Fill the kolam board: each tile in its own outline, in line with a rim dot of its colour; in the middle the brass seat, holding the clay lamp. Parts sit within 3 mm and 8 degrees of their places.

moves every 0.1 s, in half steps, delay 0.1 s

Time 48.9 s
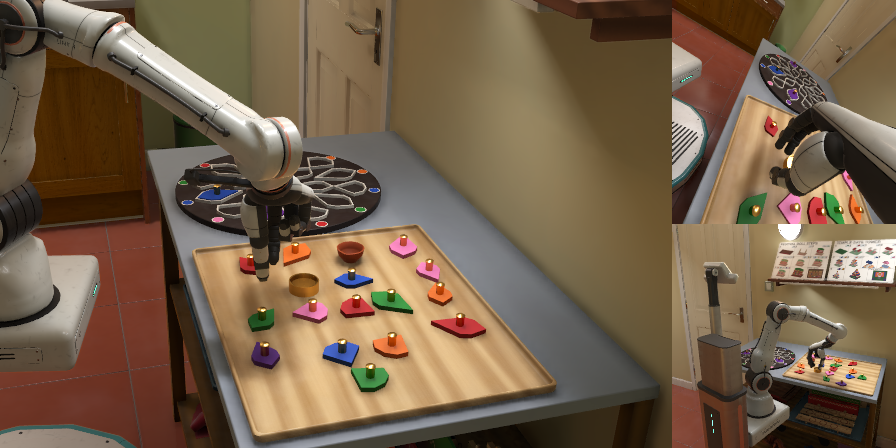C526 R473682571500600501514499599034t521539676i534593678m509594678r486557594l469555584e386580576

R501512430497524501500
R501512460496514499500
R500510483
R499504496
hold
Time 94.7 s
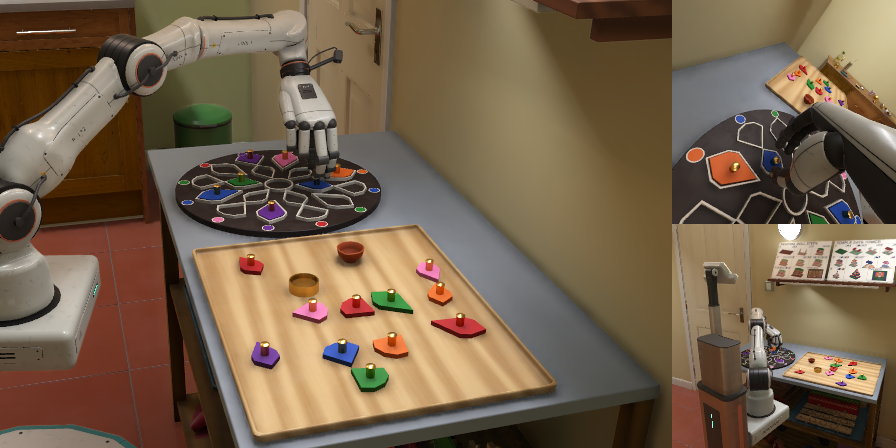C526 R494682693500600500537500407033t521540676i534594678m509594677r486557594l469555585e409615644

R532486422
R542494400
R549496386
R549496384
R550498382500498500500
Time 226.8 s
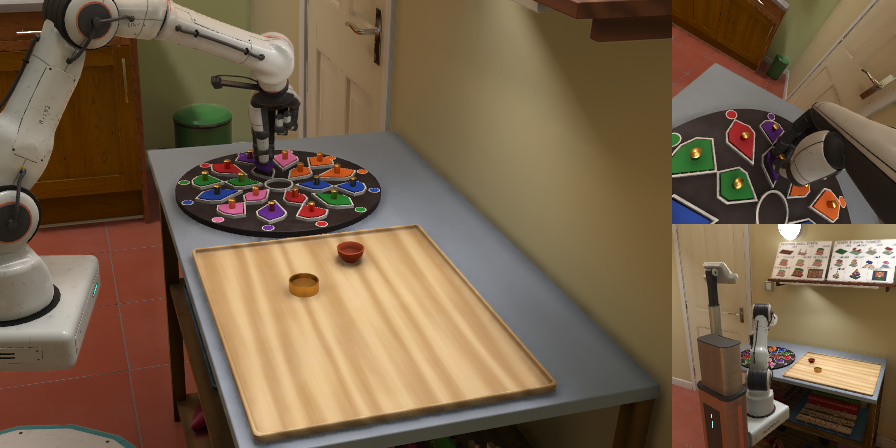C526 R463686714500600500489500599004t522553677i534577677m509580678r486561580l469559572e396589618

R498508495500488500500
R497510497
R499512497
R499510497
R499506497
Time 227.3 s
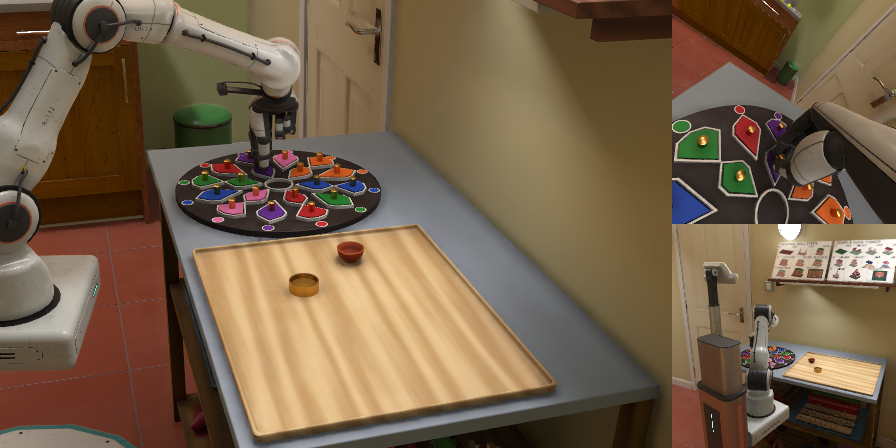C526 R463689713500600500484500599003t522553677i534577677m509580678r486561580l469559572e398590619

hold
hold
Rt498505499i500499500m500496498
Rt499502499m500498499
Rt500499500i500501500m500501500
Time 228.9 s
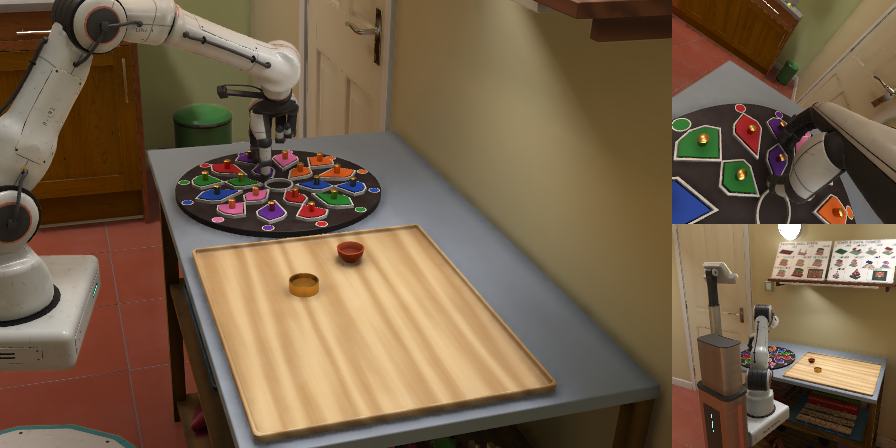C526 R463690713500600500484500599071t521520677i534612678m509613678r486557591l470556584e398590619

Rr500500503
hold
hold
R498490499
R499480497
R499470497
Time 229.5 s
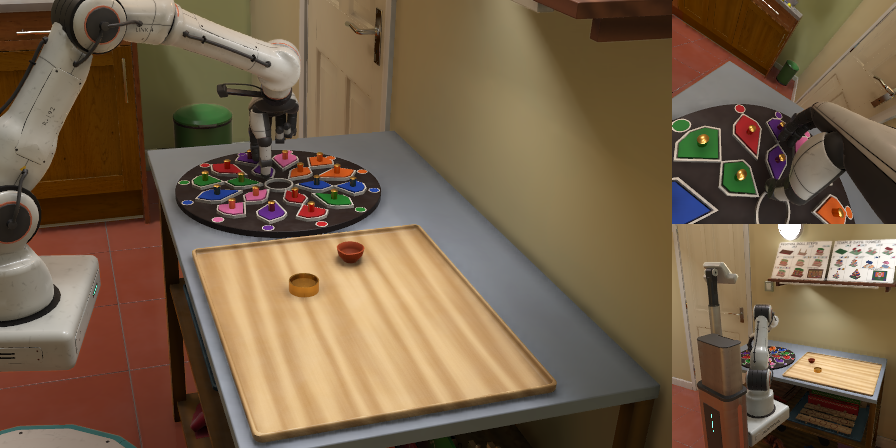C526 R462688713500600500484500599075t521518677i534615678m509614678r486557594l470555584e398590619

R500466494
R504470476500502500500
R508478454500506500500
R514486424500508500500
R520494401500510500500
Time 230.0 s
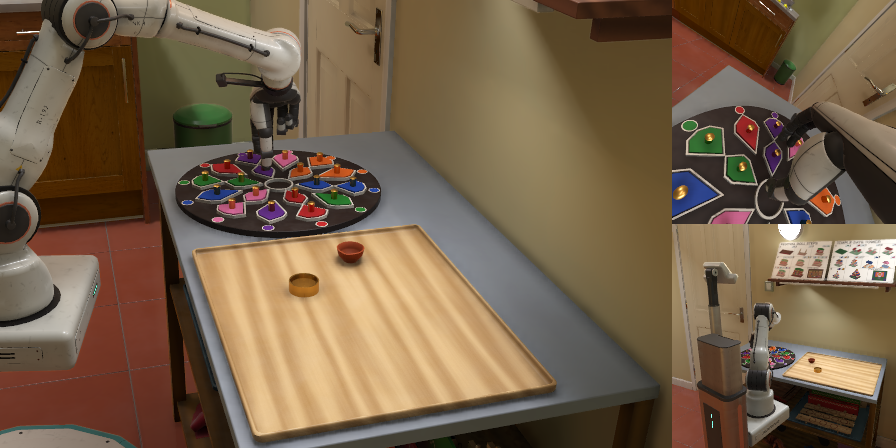C526 R465682704501600500487500599075t521518677i534615678m509614678r486557594l470555584e394586613

R523498387499512502500
R523498381497514501500
R525498382498514499500
R525498382498512499500
R525500382497512501500
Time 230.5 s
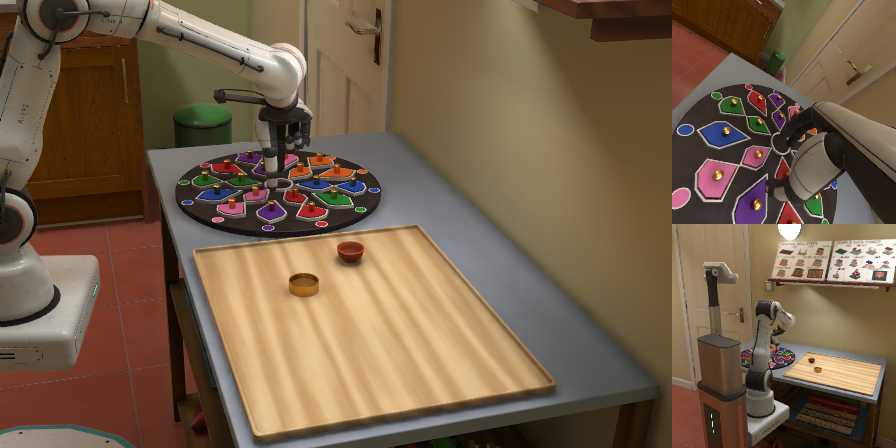C526 R471682673501600501500499600075t521518677i534615678m509614678r486557594l470555584e388580600

R524500379496512501500
R523500381496512501500
R522498383497514501500
R525498382497514501500
R526498380497512501500
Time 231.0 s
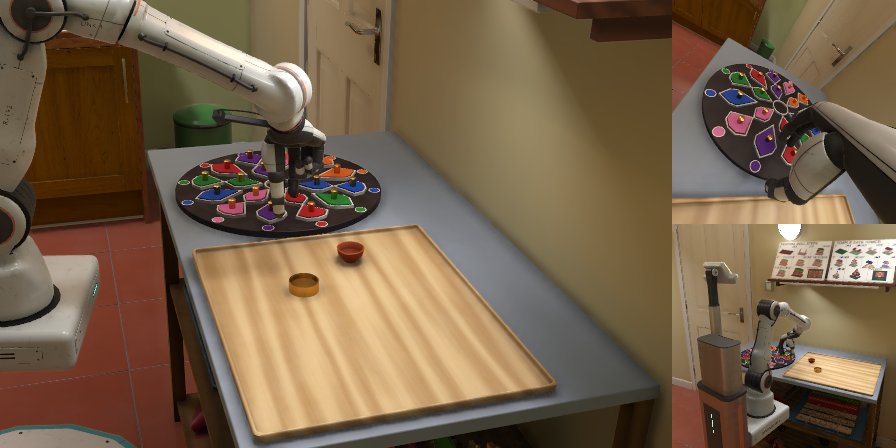C526 R478681641501600501512499599075t521518677i534615678m509614678r486557594l470555584e384579592

R526500380496512501500
R526500380496514501500
R526500380497514501500
R526500380497512501500
R524504383497512501500
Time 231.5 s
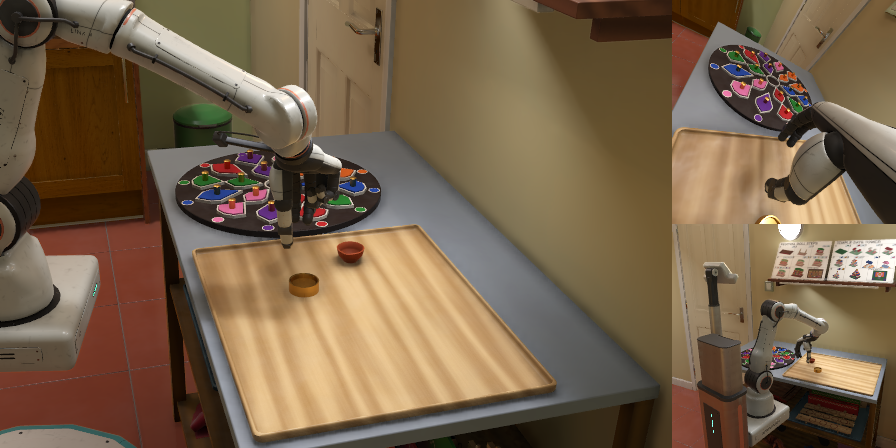C526 R485681609500600501524499597075t521518677i534615678m509614678r486557594l470555584e387579585

R523506394497512501500
R518510413496510501500
R512510441496506499500
R504510470
R502506488498502499500
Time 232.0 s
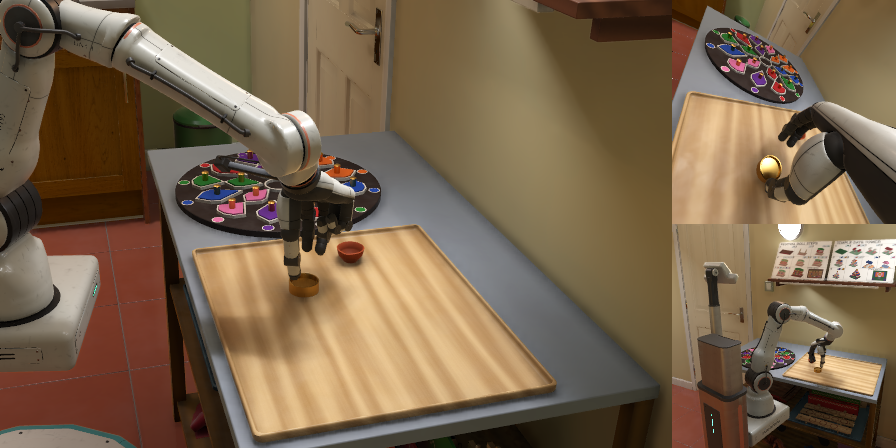C526 R489684589500600501531499595075t521518677i534615678m509614678r486557594l470555584e391581580

hold
R498500499
hold
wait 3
R497500501
hold
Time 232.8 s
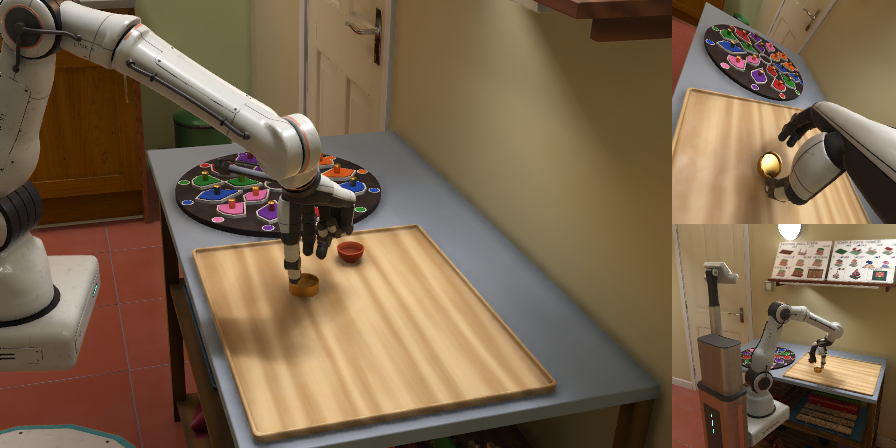C526 R490684589500600500532500595075t521518677i534615678m509614678r486557594l470555584e391581580

hold
hold
R498506499t500506500i500495500m500494500
R496514499
R494524498i500495500m500494500
R496530499t500504500i500495500m500494500
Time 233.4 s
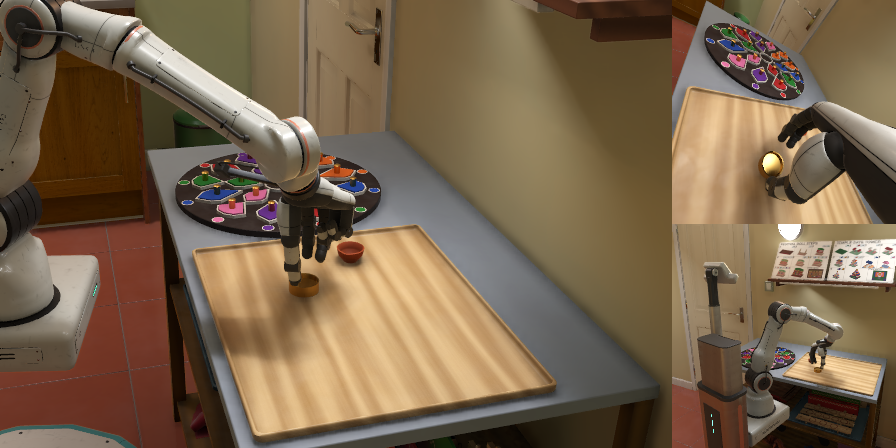C526 R489687589500600500532500595065t521523677i534610678m509609678r486557594l470555584e392581579

R498526499t500504500i500495500m500494500
R498516499i500494500m500494500
R498506499t500504500i500494500m500494500
R498502499t500504500i500494500m500494500
Rt500504500i500494500m500494500
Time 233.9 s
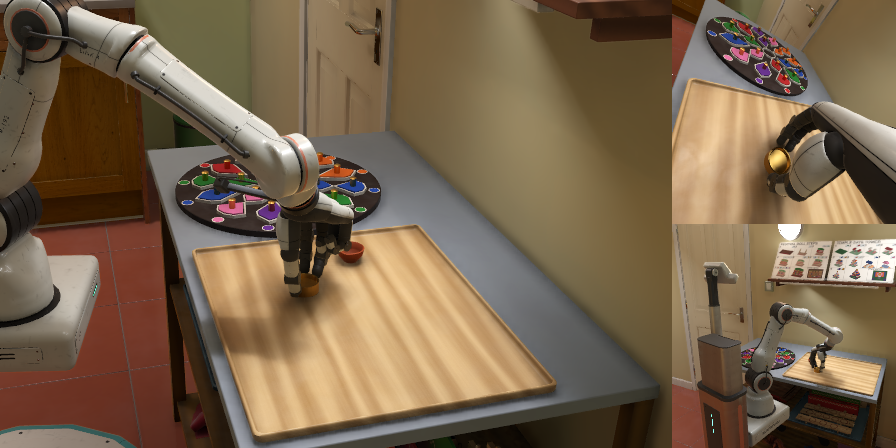C526 R489692588500600500532500595051t522528677i534601678m509600678r486557594l470555584e394582579

Rt500499500i500494500m500499500
R498500499i500494500m500500499
Rt500503500i500499500m500497499
Rt500509499i499499499m500495499r500501498l500500499
Rt501514498i499497499m500493499r500500496l501500496
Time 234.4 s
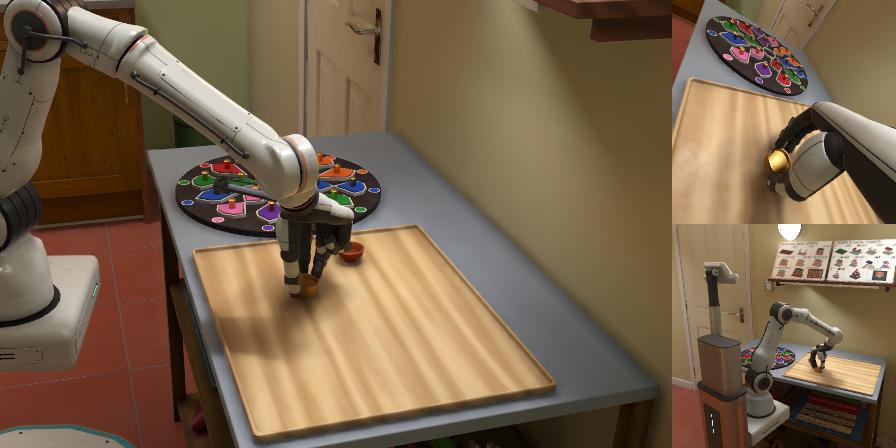C526 R489692588500600500532500595048t521527677i534597678m509598678r486557594l470555584e394582579

Rt501516497i499494498m500493498r500500496
Rt501514498r500500496l501501496
R498498499t501514498m500492498r500500496l501501496
R498486499i499494499r500500496
R497472501r500501496l500501497
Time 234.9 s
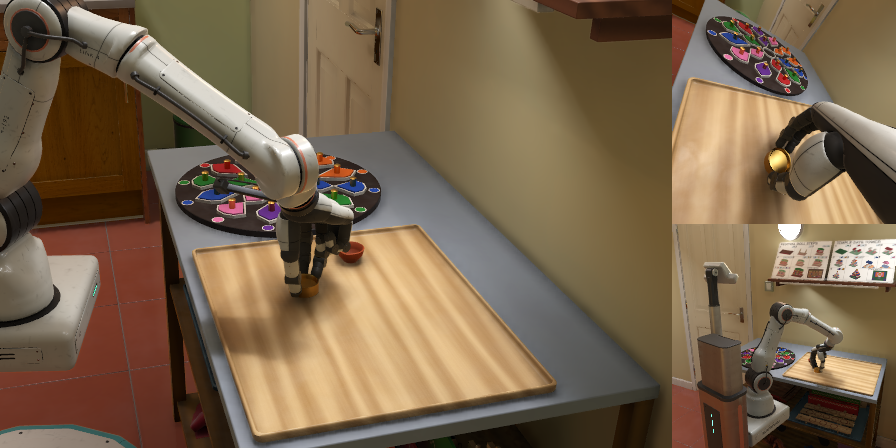C526 R489692588500600500532500595046t522529677i534596678m509597678r486557587l470556578e393582579

R499456504r499501496l500501497
R496448511
R492452533t500513498r499501496l500501497
R488464564
R484480594
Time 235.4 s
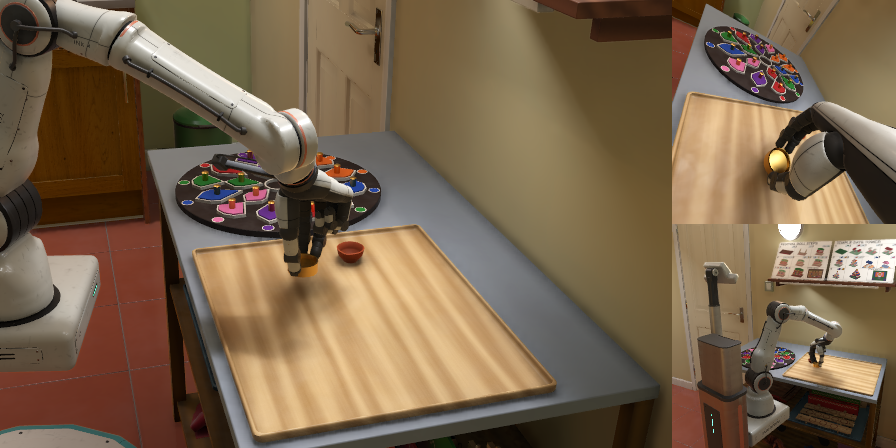C526 R488681594501600500532500595046t522529677i534596678m509597679r486558582l469558574e387580582

R481492614i500495499r500502498l500501499
R479498624
R480498622
R479498620r500502499
R477498625
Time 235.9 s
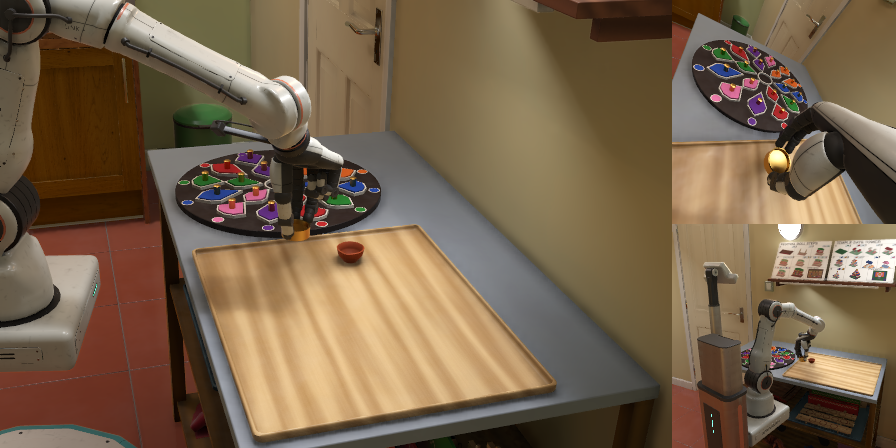C526 R483680625500600499532501595046t521529677i534596678m509597679r486560580l469559573e381578589

R479496626
R479496624
R478498624
R479498624504500499500
R479496624
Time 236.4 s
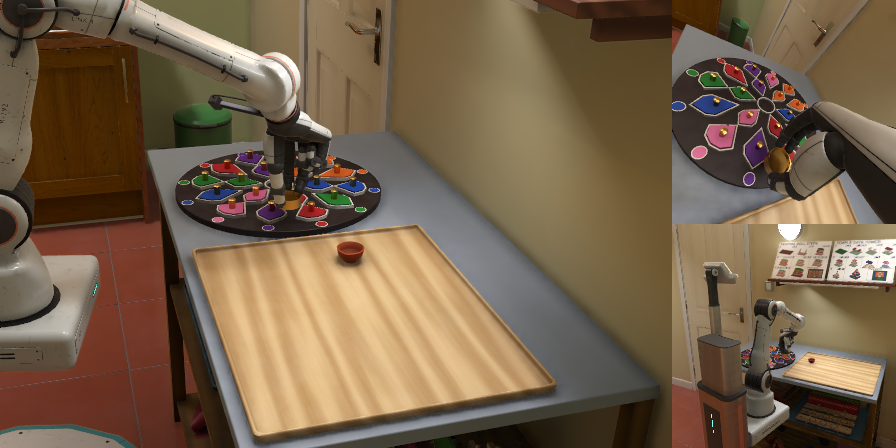C526 R478680659500600498532502595046t521529677i534596678m509597679r486561579l469559572e382578596

R480498622
R480504618
R482510612
R486518588
R489522560
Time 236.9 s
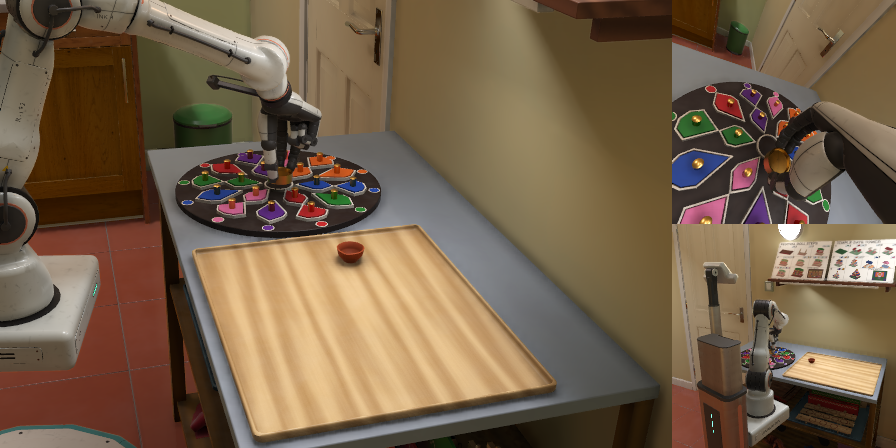C526 R473682691500600499532501595046t521529677i534596678m509597679r486561579l469559572e387581606

R494520528
R497514509
hold
hold
R501498496
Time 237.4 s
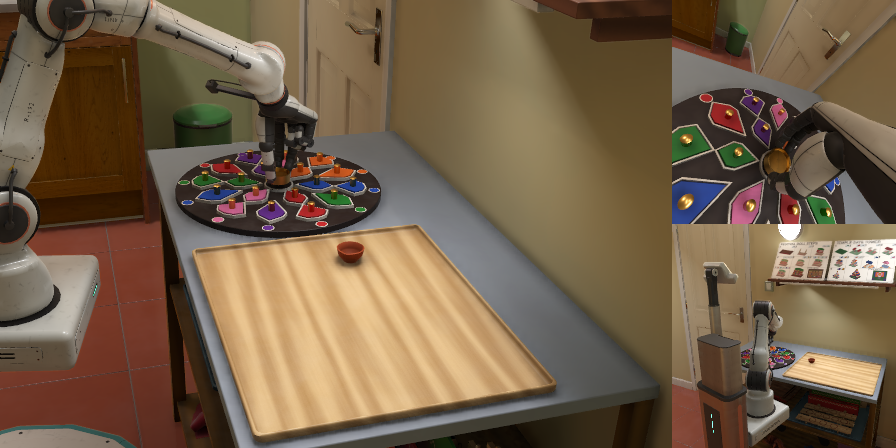C526 R472686697500600500532500595046t521529677i534596678m509597679r486561579l469559572e388582608

hold
Rt502513498m499492497
hold
R501500498
R501504498
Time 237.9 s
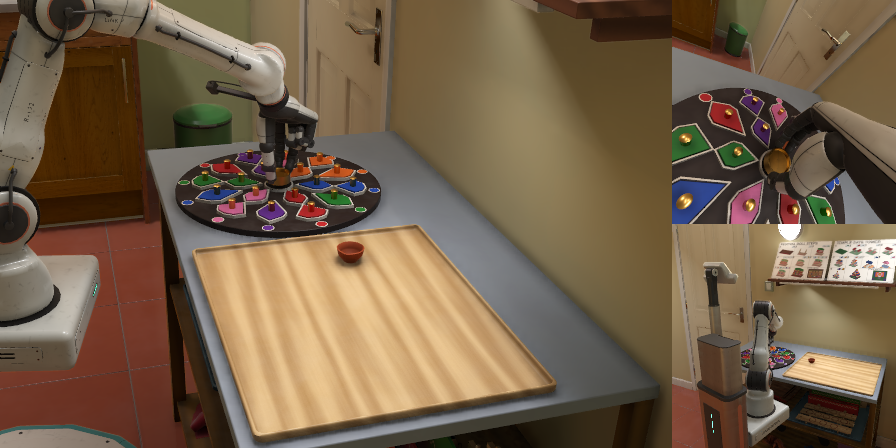C526 R472687697500600500532500595046t523529677i534596678m508597678r486561579l469559572e389582608

R501508498
R499510497
R499510497
R498508499t500514497i499496499
R498504499
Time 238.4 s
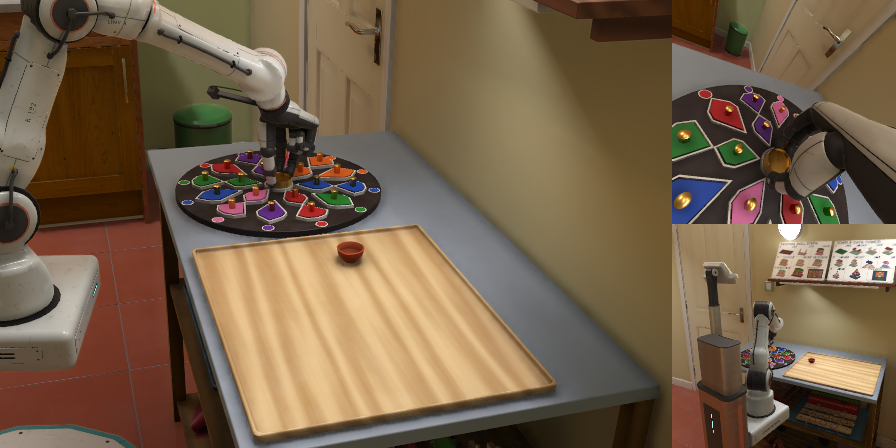C526 R472690697500600500532500595046t523529677i534596678m508597678r486561579l469559572e390583609

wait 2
R499500497t499510499i499496499m500494498
Rt500503500i500499500m500498500
Rt500499500i500501500m500501500
Rt500499500i500502500
Rt500498500i500502500m500502500
Rt500498500i500503500m500502500
Rt500495500i500507500m500508500r500499502l500499502
Rt499488500i500513500m500513500l500499504
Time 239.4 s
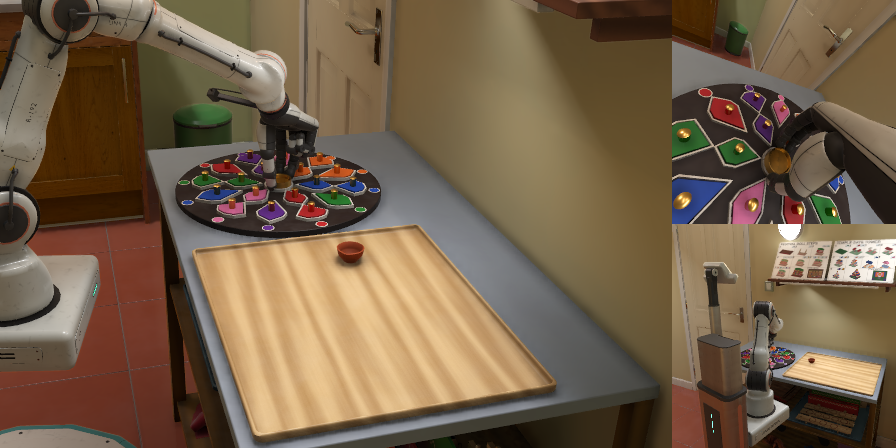C526 R472690697500600500532500595052t522527677i534600678m508600678r486561579l469559572e390583609

Rt499487500i500512500m500512500r500497508l500498504
Rt499489500m501509500r500498506l501498508
Rt500499500m501508500r500496506
Rt500505500m501507500r500497505l501500504
R498498499m500507501r500498504l501500502
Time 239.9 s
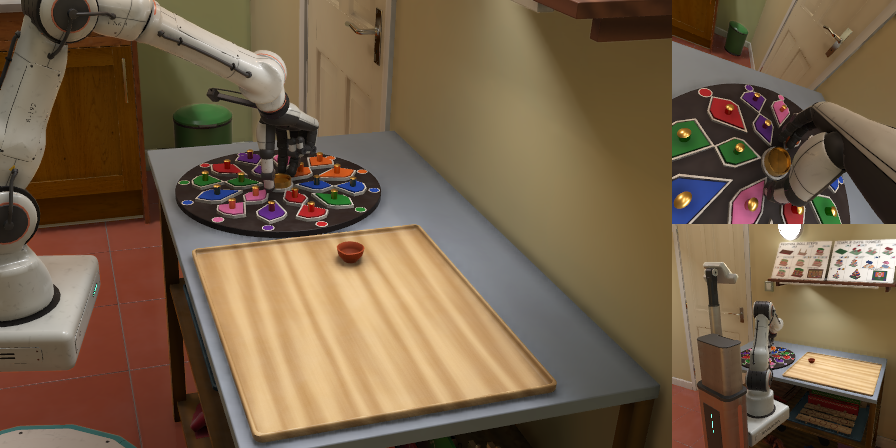C526 R472690697500600500532500595077t521514677i534613678m509612677r486557588l469556582e390583609

R498492499t500504500r500500503l501500502
R499482497r500501502
R499470496m500499500r500501502l500499502
R501464492m500497500
R507468479500506500500r500501502
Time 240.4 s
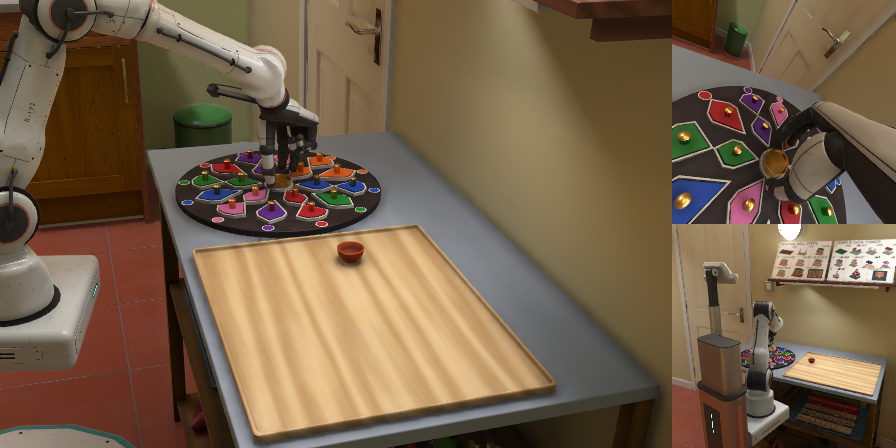C526 R472686696500600500532500595074t522519677i534613678m509616678r486556593l470556584e388582608

R517476457499514502500m500498500
R531486430499524502500
R543494407500530500500m500499500
R549496396500532500500
R549498392498534499500
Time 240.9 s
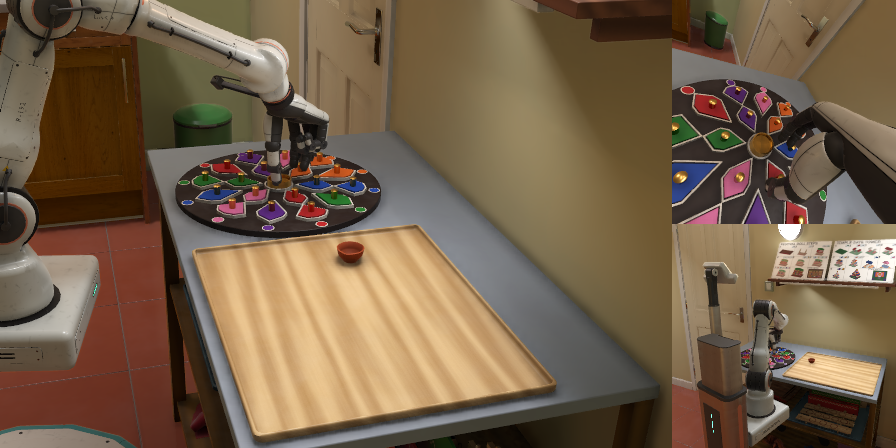C526 R481682679500600501550500587073t522519677i534613678m509614678r486557594l469555585e384579600

R549500392498534499500
R549498390498534499500
R552498389496536499500
R552498389496536499500
R551498391496534499500
